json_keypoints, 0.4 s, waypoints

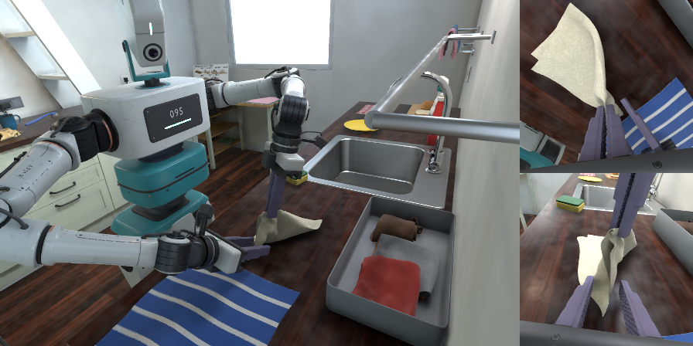R 456 -81 941, 12 86 -50, 99 -14 0, 43. L 471 -30 1020, -14 -20 -97, 80 -60 1, 4. Base. Camera 823 -566 1444, -52 73 -44, 83 55 -6
{"right": {"points": [442.3, -183.8, 1001.0, 425.3, -76.6, 940.9, 487.6, -85.3, 940.7]}, "left": {"points": [488.7, -6.0, 1136.2, 480.8, -37.4, 1020.1, 461.9, -23.3, 1019.9]}, "base": [0.0, 0.0, 0.000]}

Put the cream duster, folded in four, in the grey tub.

{"right": {"points": [441.6, -184.0, 1001.2, 444.4, -79.6, 941.0, 467.1, -82.7, 941.0]}, "left": {"points": [488.4, -5.9, 1136.1, 479.8, -36.9, 1020.0, 462.2, -23.8, 1019.8]}, "base": [-0.1, -0.1, 0.000]}
